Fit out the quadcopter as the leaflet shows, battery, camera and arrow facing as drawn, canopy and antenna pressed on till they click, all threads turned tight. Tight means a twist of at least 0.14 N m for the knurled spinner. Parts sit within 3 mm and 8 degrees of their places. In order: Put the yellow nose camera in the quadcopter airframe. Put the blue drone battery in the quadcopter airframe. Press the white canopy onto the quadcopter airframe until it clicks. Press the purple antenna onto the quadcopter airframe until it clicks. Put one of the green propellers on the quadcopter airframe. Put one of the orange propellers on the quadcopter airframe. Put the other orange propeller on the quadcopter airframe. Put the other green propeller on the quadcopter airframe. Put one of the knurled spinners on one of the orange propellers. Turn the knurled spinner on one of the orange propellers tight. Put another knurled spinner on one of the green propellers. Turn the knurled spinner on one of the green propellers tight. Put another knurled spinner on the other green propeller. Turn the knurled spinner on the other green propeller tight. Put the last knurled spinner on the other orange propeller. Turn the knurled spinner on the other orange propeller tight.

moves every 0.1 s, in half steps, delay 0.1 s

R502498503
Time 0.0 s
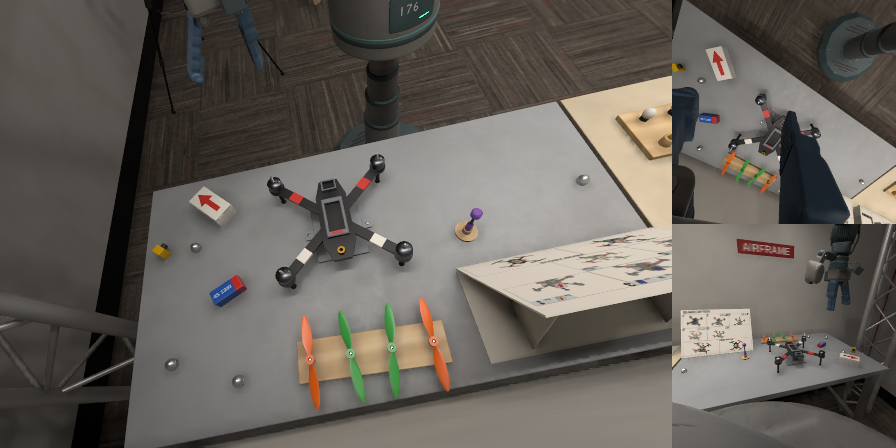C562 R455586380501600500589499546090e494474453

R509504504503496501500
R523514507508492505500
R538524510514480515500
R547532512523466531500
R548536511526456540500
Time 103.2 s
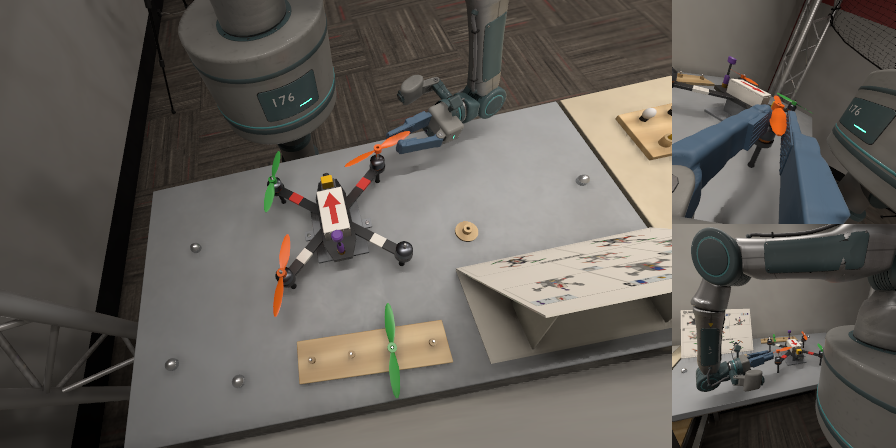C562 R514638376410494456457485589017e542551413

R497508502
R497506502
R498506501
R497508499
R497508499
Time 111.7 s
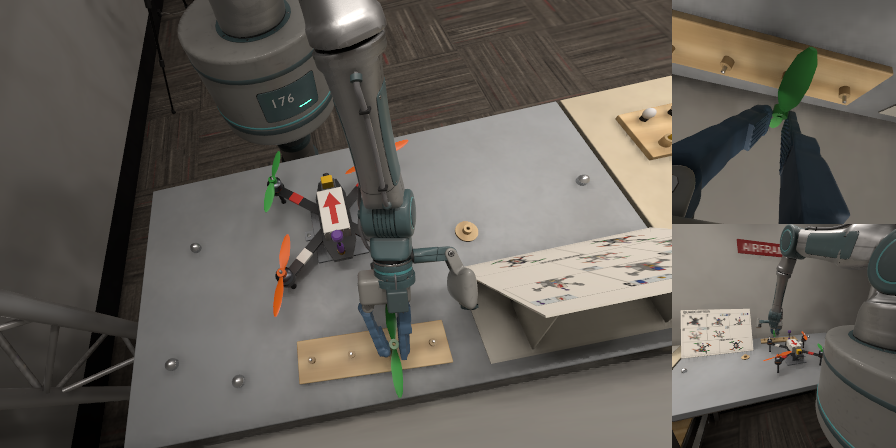C562 R512649265505568427600500507016e488519351

R527426553500464500500
R530440569502464499500
R528452581502466499500
R522462592502478499500
R517468597500490500500
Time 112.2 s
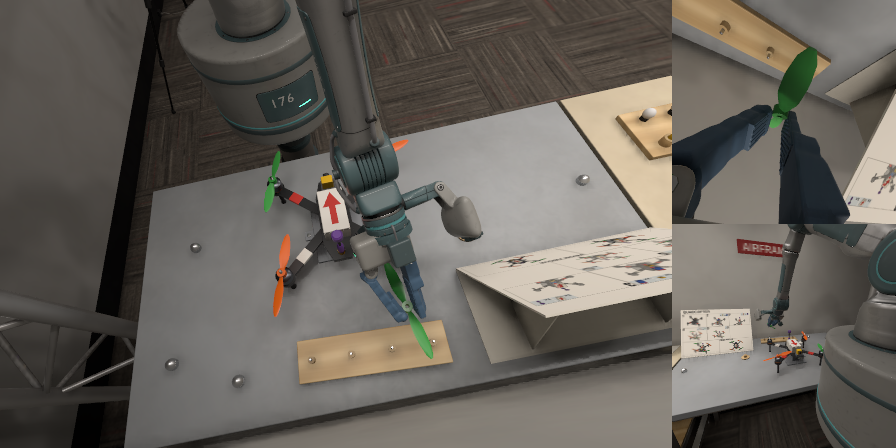C562 R519631281528568432592500539016e483499359

R511478600500496500500
R505488597
R500508582
R498526562
R498538536
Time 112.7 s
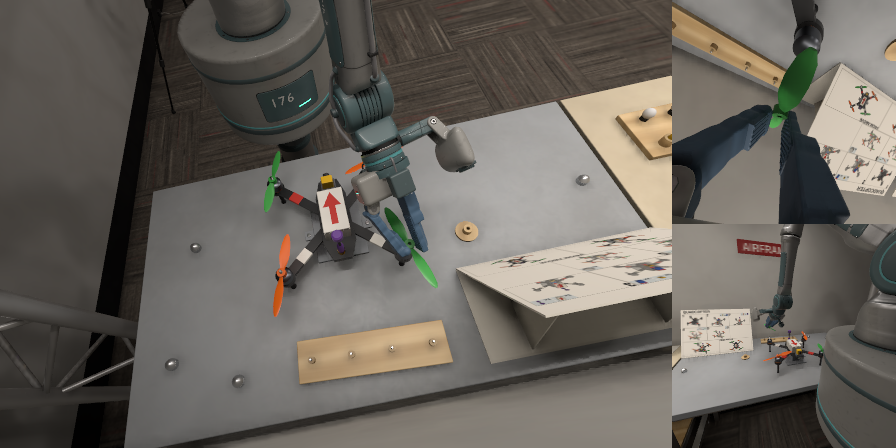C562 R521626306531568434590500543016e488490368

R499540517
R499530505
R499516503
R499506503
hold
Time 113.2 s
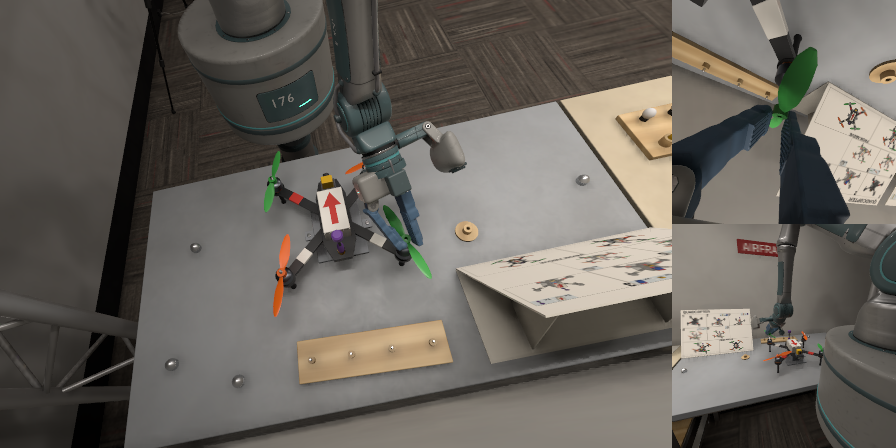C562 R521635311531568434590500543016e492497366

hold
hold
R497502499498500501500
R496508498
R497510499498500501500
R498510501
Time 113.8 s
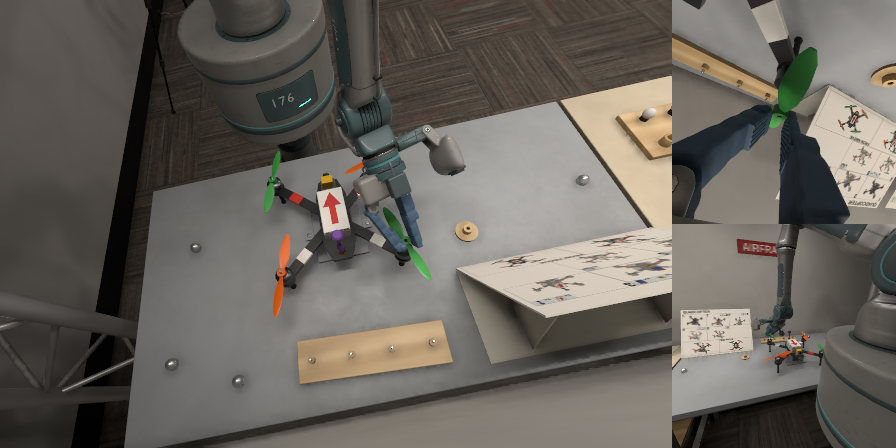C562 R521637310531568433590501543016e493499365

R499510503
R498512501
R498512501
R498512501
R498512501
